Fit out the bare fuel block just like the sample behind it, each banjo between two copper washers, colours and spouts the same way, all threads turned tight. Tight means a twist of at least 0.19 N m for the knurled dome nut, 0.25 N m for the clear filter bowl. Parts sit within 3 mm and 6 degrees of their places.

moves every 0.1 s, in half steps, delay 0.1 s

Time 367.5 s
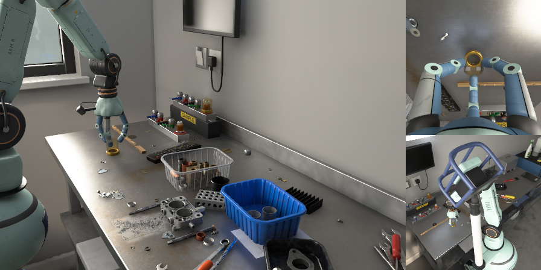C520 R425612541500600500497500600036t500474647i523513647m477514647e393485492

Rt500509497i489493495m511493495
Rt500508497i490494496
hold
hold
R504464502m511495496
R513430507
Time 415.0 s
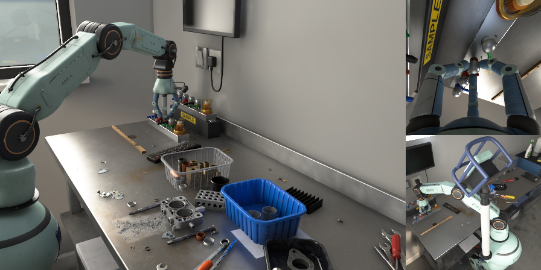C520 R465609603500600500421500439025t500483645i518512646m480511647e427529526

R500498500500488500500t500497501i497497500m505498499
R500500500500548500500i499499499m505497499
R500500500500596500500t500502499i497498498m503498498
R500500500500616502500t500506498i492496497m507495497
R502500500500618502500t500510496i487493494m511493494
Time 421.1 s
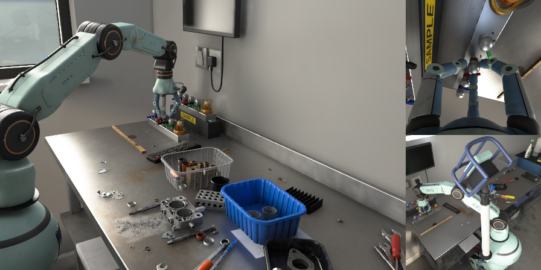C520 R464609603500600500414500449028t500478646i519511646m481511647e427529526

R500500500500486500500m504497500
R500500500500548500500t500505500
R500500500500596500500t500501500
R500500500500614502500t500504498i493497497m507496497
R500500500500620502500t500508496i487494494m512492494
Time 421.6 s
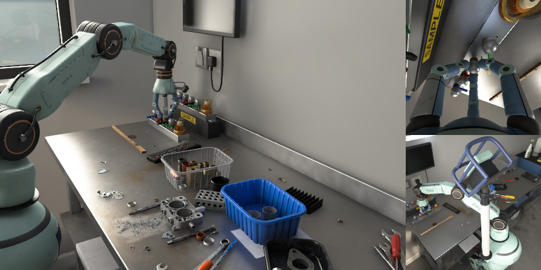C520 R464609603500600500411500454021t500483647i517509647m484510647e427529526

R500500500500618500500t500511495i484493492m514491492
R500500500500618500500t500510495
R500500500502620502500
R500500500502620502500
R500500502500616500500
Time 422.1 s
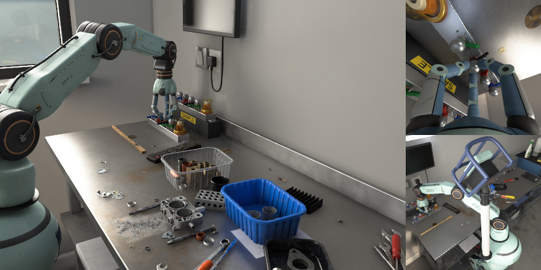C520 R464609603500600500421500561018t500484646i516508647m486508646e427529526

R500500502500616500500
R500500502500618502500
R500500500502620502500
R500500500502620500500
R500500502500618500500
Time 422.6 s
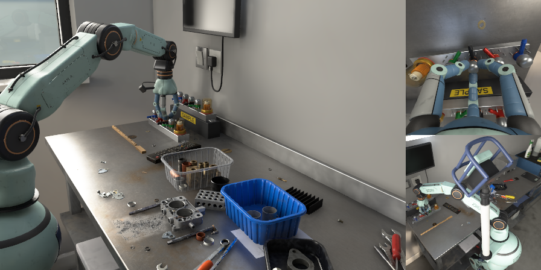C520 R464609603500600500520500598018t500483646i516508646m485508646e427529526

R502500502500616502500
R502500502502618502500
R500500500502620500500
R500500500500620500500i486495493m513494493
R502500502500620502500
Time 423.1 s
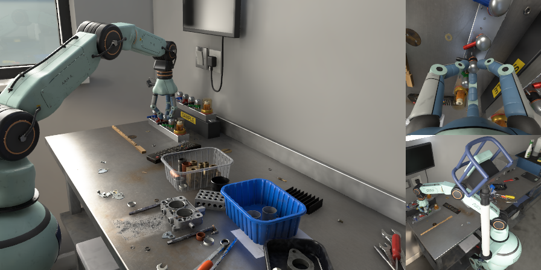C520 R464609603500600500597500526018t500483646i515508646m485507646e427529526

R502500502502620500500
R502500500502620500500
R502500500500618500500
R502500500500616502500
R500500500500618500500
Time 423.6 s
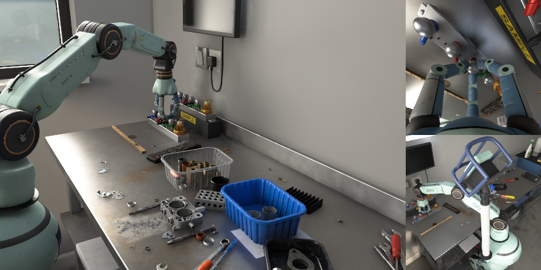C520 R464609603500600500565500424018t500483646i515508646m484508646e427529527

R500500500500618500500
R500500500502610500500
R502500500502570500500
R502498500500522500500
Rt500508496i489495494m512495494
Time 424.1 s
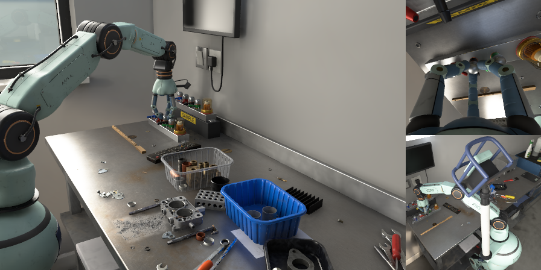C520 R464609603500600501474501403018t500484646i515509646m484508646e427528526

R500500500t500509496i488494494m514494493
Rt500507497i490495495m511495495
R500500500500498500500t500502499i496498498m504498498
R500500500500490500500t500499500i501500500m499500500
R500500500500450500500t500497500i503501500m497502500
R500500500500406500500t500496500i503502500m497502500
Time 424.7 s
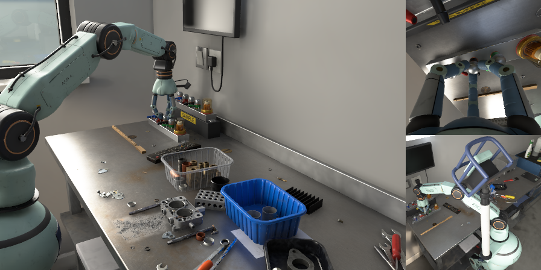C520 R464609603500600500476500403020t500483646i515510646m483508647e427529526

R500500500498386500500i502501500
R500500500500384498500i502501500
R500500500500384498500t500499500
R500500500500382500500m500501500
R500500500500380500500t500499500
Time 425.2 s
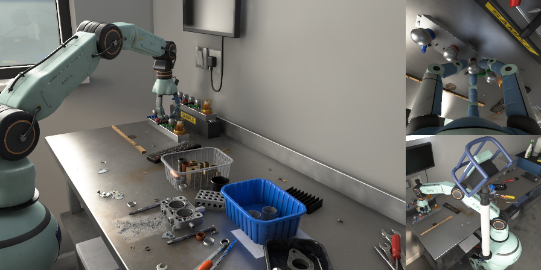C520 R464609603500600500569500428027t500479646i519511646m481510647e427528526

R500500500500382498500
R500500500500380498500
R500500500498382500500
R500500500498384500500
R500500500500384498500
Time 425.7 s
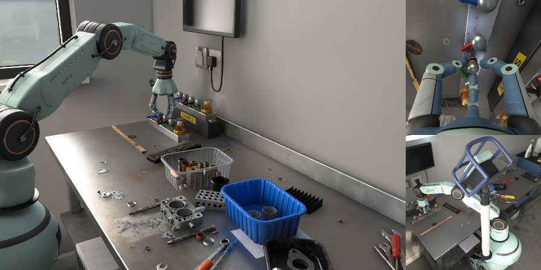C520 R464609603500600500595500532028t500478646i519511646m481511647e427529527

R500500500500382498500
R500500500500384500500
R500500500498382500500
R502500500498380498500
R500500500500380498500
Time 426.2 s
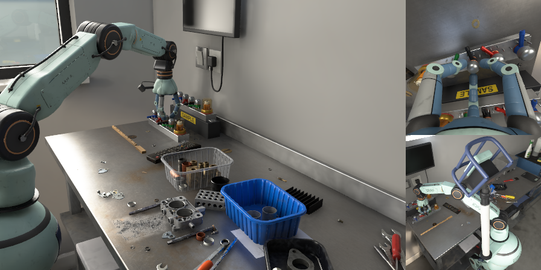C520 R464609603500600500513500599028t500478646i519511646m481511647e427529527

R500500500500384500500
R500500500500384500500
R500500500500382498500
R500500500500382498500
R500500500498384498500
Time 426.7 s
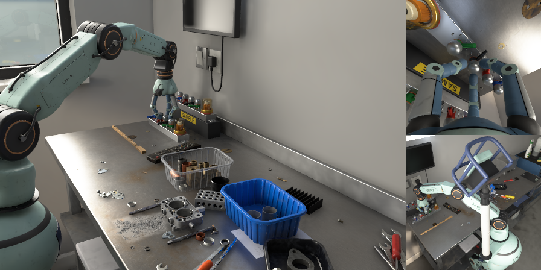C520 R464609603500600500416500554028t500478646i519511646m481511647e427529526

R500500500498382498500
R500500500500384500500
R500500500500380500500
R500500500500390498500t500504500i496498500m505497500
R500500500500434498500
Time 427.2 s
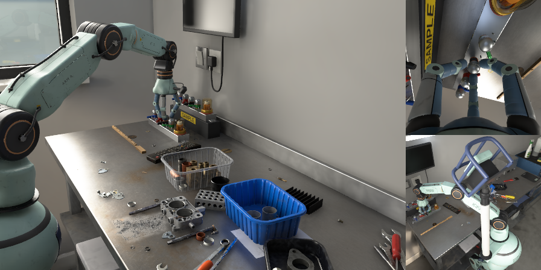C520 R464609603500600500415500448028t500478646i519511646m481511647e427529527

R500500500500488500500i496498500
R500500500500548500500t500504500i496497500m501500499
R500500500500594500500i501500500m500500499
R500500500500614502500t500499500i498499499m503497499
R500500500502618502500t500503498i492498496m508494496
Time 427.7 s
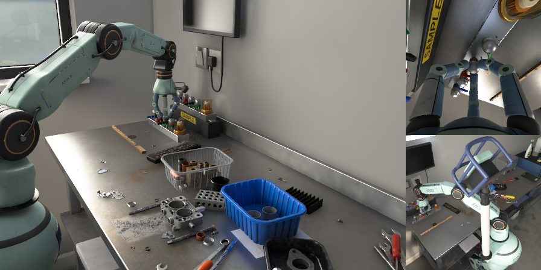C520 R464609603500600500411500454021t500483647i517508647m484510647e427529527

R500502500500618500500t500507496i486494493m513492494
R500500500500618500500t500510495i485492492m515491492
R500500500500620502500t500509496i486493493
R500500500502618502500
R500500500500618500500
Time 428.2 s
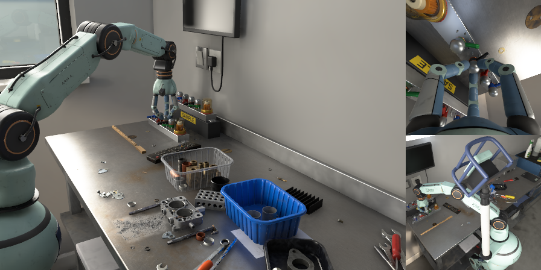C520 R464609603500600500420500560018t500483646i516507646m486508646e427529527

R500498500500616500500m513492493
R500500500500616502500
R500500500502618502500
R500500500502618500500
R500500500500618500500
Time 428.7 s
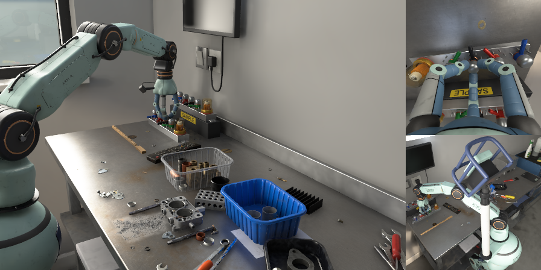C520 R464609603500600500519500598018t500483646i516507646m486508646e427529527

R500500502500618502500
R500500502502616502500
R500498500502616500500
R500500500500618500500i486496494
R500500502500620502500
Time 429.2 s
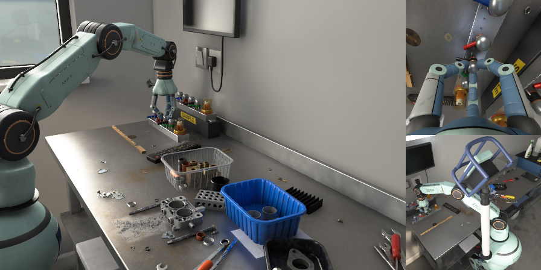C520 R464609603500600500597500526018t500483646i516507646m485508646e427529526

R500500502502618502500
R502500500502620500500
R502500500500616500500
R500500502500618500500
R500500500500616500500
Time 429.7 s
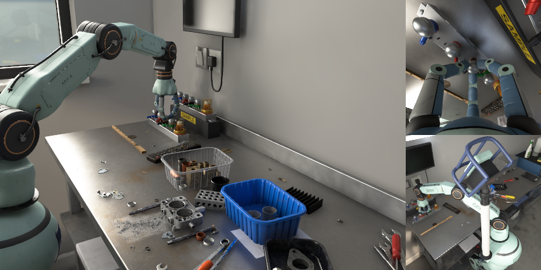C520 R464609603500600500564500423018t500483646i515508646m485508646e427529526

R502500500502618500500
R502500500502608500500i486494493m515493492
R500500500500568502500
hold
R502500500500504500500
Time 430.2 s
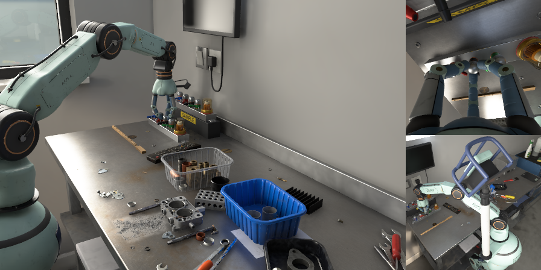C520 R464609603500600500474500403018t500483646i515508646m485508646e427529526

hold
hold
R500500500500498500500t500506497i489495495m511494494
R500500500500490500500t500502499i496498498m504498498
R500500500500448498500t500499500i501501500m499501500
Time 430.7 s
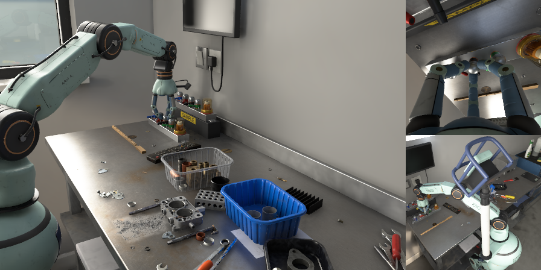C520 R464609603500600500473500404018t500483646i515508646m485508646e427529526

R500500500500404498500t500497500i503502500m498502500
R500500500500386500500t500497500m498502500
R500500500498382500500
R500500500500382498500
R500500500500382498500i501501500m499501500
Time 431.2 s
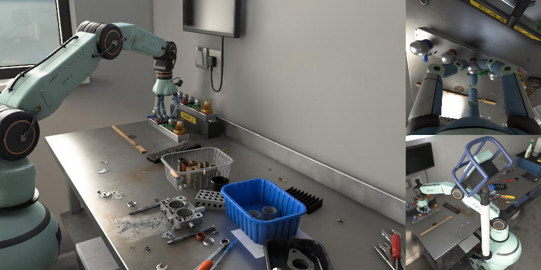C520 R464609603500600500552500415025t500480646i518510646m482510647e427529527

R500500500500384500500t500499500i501501500m499501500
R500500500498382500500t500499501
R500500500500380498500
R500500500500384500500t500499501
R500500500498384500500t500499500
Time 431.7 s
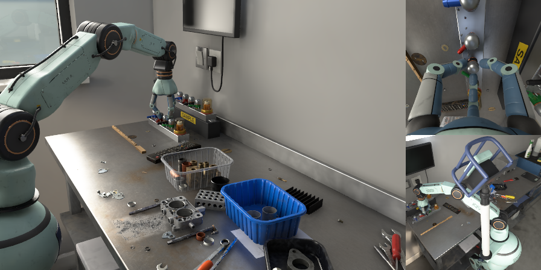C520 R464609603500600500599500511028t500478647i519511646m481511647e427528526

R500500500500382498500
R500500500500380498500
R500500500498382500500
R500500500498384500500
R500500500500382500500
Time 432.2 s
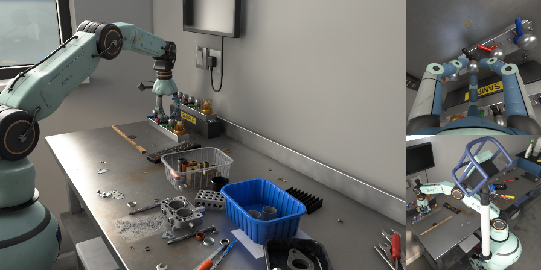C520 R464609603500600500535500594028t500477647i519511646m481511647e427529527

R500500500500382498500
R500500500500380498500
R500500500500380500500
R500500500500382500500
R500500500500384498500
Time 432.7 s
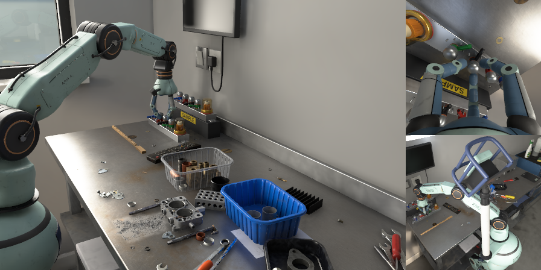C520 R464609603500600500430500571028t500477647i519511646m481511647e427529526

R500500500500380498500
R500500500498382498500
R500500500498382498500
R500500500500386498500
R500500500500392500500t500505500i496498500m504497500
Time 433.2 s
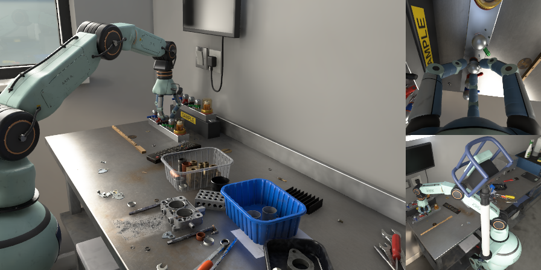C520 R464609603500600499405500468028t500477647i519511646m481511647e427529527

R500500500500434500500
R500500500500486500500t500505500i496498500m504497500
R500500500500546500500t500505500i496498500m505497500
R500500500500592500500t500502499i497499499m503498498
R500500500502612500500t500506497i492496496m508495495
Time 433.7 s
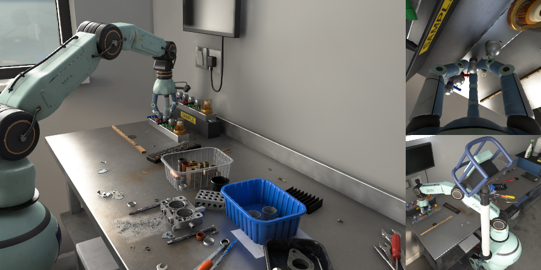C520 R464609603500600500423500436021t500482647i516509647m484509647e427529527

R500502500502616502500t500510495i487493493m513492492
R500500500500612502500t500511495i486493492m514491492
R500500500500614502500t500510495m513492493
R500500500500616500500
R500500500500616500500
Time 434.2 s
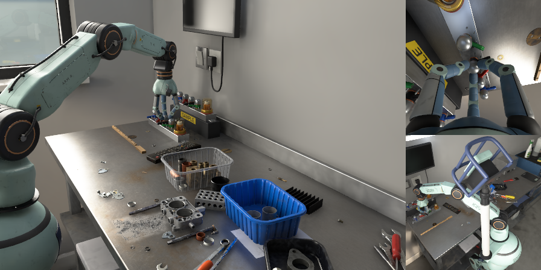C520 R464609603500600500407500537018t500483646i516508646m486508646e427529526

R500500500500616502500
R500498500502614502500
R500500500502614502500
R500500500500614502500
R500500500500614502500
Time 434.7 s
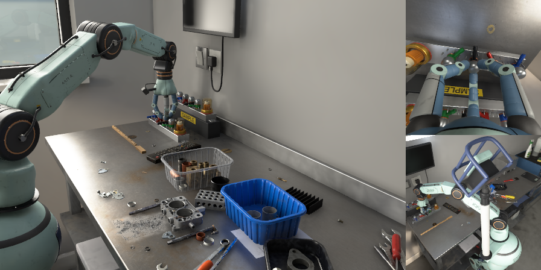C520 R464609603500600500491500600018t500483646i516508646m485508646e427529526

R500500502500616500500
R500498502500614500500
R500498500502616500500
R500500500502614500500
R500500500502610502500
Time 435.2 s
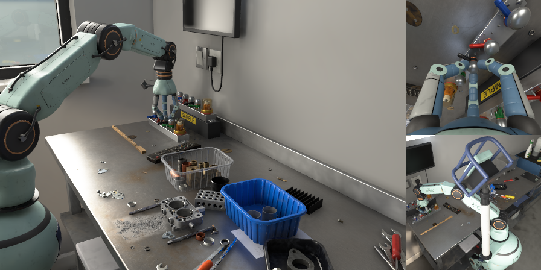C520 R464609603500600500583500555018t500483646i515508646m485508646e427529526

R500498502500590502500
R500498502500572500500
R500500500502566500500
R500500500502562500500
R502498500500562500500
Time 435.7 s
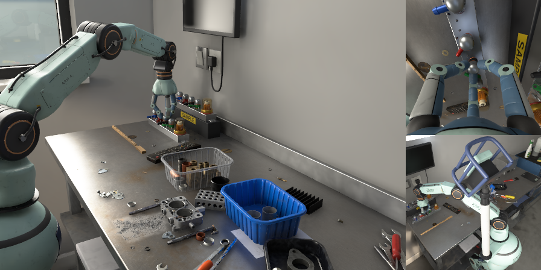C520 R464610603500600500597500476018t500483646i515508646m485508646e427528526

R502498500500562500500i486494493
R500500500500562500500
R500500500500562500500
R500498500500564500500
R502498500500564500500
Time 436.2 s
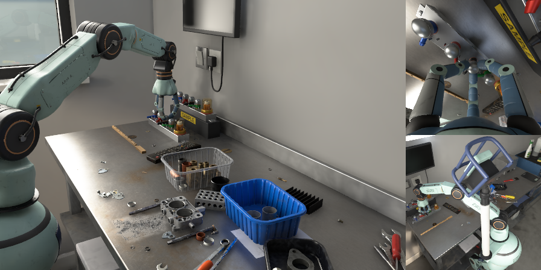C520 R464610603500600500567500425018t500483646i515508646m485508646e427529526

R502500500502562500500
R500500500502562500500
R500498500500562500500
R500498500500562500500
R500500500500562500500
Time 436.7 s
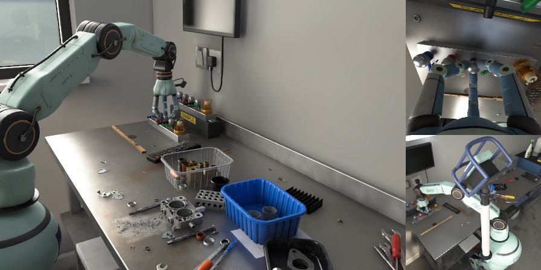C520 R464610603500600500512500401018t500483646i515509646m485508646e427528526

R500500500500560500500
R500498500500536500500
hold
hold
R500500500500500500500
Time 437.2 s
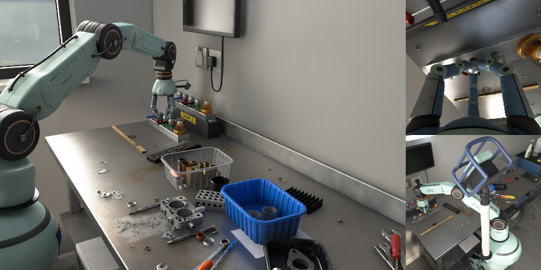C520 R464610603500600500473500404018t500483646i515509646m485508646e427528526

hold
Rt500505498i493497497m506496497
R500498500500498500500t500499500i499500500m501500500
R500498500500472500500t500498500i502501500m498501500
R500500500500428500500t500496500i503502500m497502500
R500500500500398500500
R500500500500388498500t500498500
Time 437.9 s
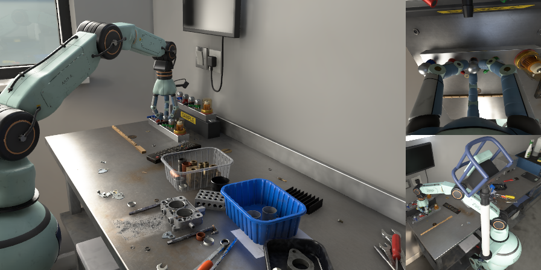C520 R464609603500600500509500400024t500480646i517510646m483510646e427529526

R500500500500386498500m499501500
R500500500498386498500t500499500i501500500m499501500
R502500500498386500500
R500500500500384500500
R500500500500386500500
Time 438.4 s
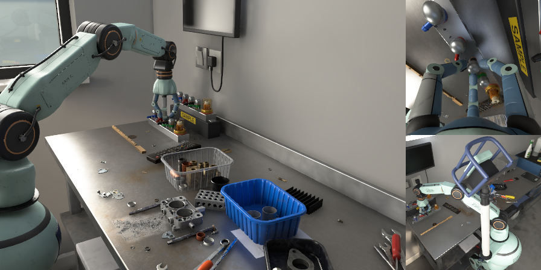C520 R464609603500600500592500461028t500478646i519511647m481511646e427529527

R500500500500386498500
R500502500500384498500
R500500500500384500500
R500500500498384500500
R500500500498388498500
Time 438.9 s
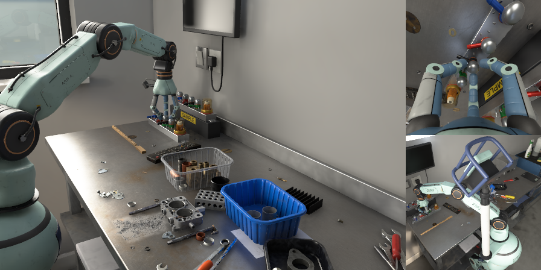C520 R464609603500600500577500564028t500478646i519511647m481511646e427529526

R500500500500384498500
R500500500500386500500
R500500500500414500500t500504500i496498500m504497500
R500500500500460500500
R500500500500514500500i496498500
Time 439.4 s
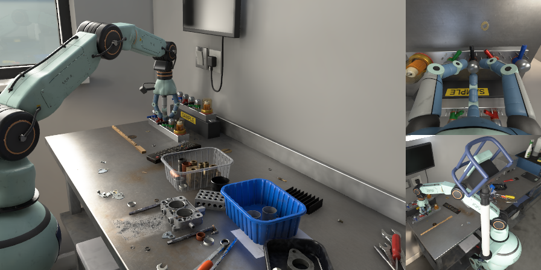C520 R464609603500600500495500600025t500480646i518510647m482510647e427529526

R500500500500564500500i496497500m504498500
R500500500500594500500i498499499m501499499
R500500500500600502500t500505498i493497497m506496497
R500500500500602502500t500509496i488495494m511493494
R500500500500604500500t500511495i486494492m514491492
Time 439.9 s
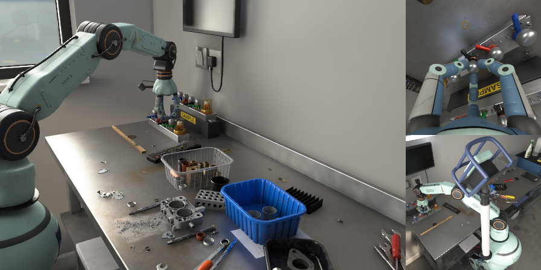C520 R464609603500600500560500580020t500482646i516508647m485510647e427529526

R500500500500602500500m513491493
R500498500502604502500
R500498500502592500500t500509496i487495493m512490493
R500498500500576500500
R500498500500566500500
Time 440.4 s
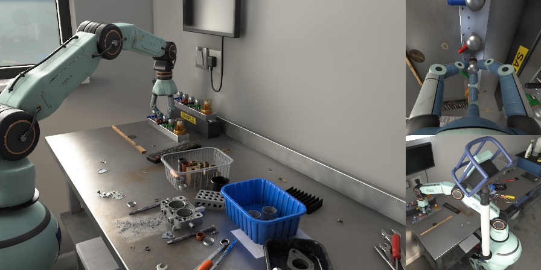C520 R464610603500600500600500500018t500483646i515508646m485509646e427529526

R500498500500564500500
R500498500502562500500
R500498500502562500500
R500498500500564500500
R500498500500562502500
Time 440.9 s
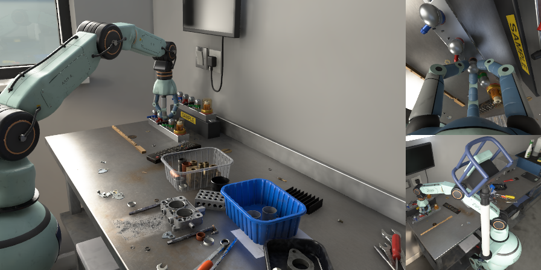C520 R464610603500600500582500443018t500482646i515508646m485509646e427529526

R500498500500562500500
R500498500500562500500
R498498500502562500500
R500498500502562500500
R500498500500562500500
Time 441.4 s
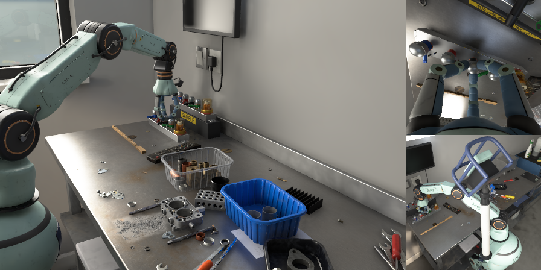C520 R464610603500600500535500406018t500483646i515508646m485509646e427529526

R500498500500564500500
R500498502500564500500
R500498502500562500500
R500498500500548500500
R500498500500522500500
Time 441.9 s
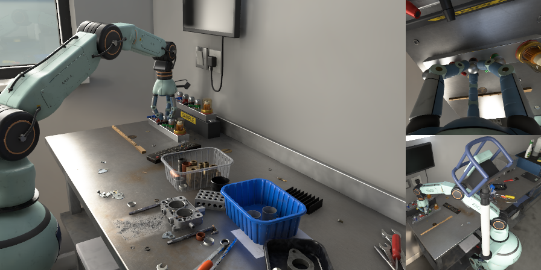C520 R464610603500600500478500403018t500483646i515508646m485509646e427529526

hold
hold
Rt500507497i490496495m509492494
R500498502500490500500t500502499i497499498m503497498
R500498502500450500500t500499500i501501500m499501500
R500498500500408500500t500497500i503501500m498502500
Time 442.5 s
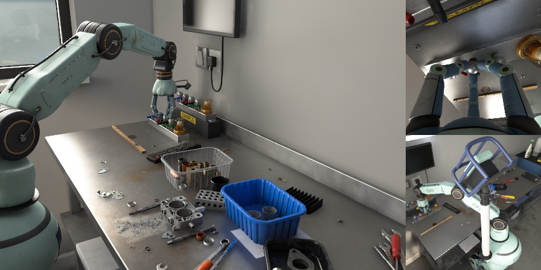C520 R464610603500600500476500403019t500483646i515509646m484509646e427529527

R500500500500390498500t500497500m498502500
R500502500500388498500
R500500500500386500500
R500500498500386500500t500499500i501501500
R500500498500384498500i502501500m499500500
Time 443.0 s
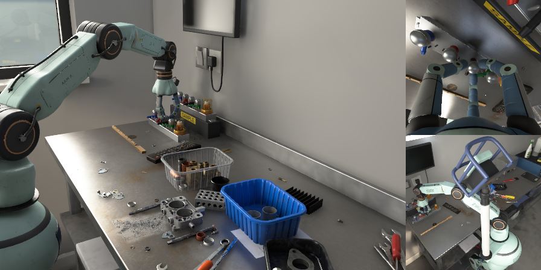C520 R464609603500600500567500426025t500479646i518510646m482511647e427529526

R500500500498384498500t500499501
R500500500498384500500t500499501
R500500500500386500500
R500500500500386500500
R500500500500386498500
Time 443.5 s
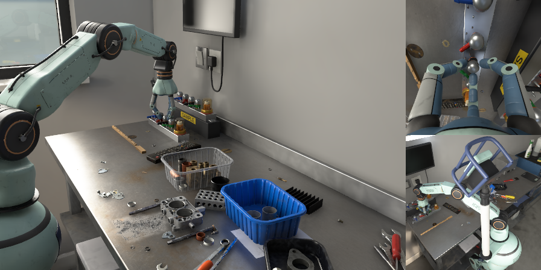C520 R464609603500600500597500526028t500478647i519511646m481511647e427529526

R500500500500384498500
R500500500498386500500
R500500500498384500500
R500500500500392498500t500505500i496498501m505498500
R500500500500436498500
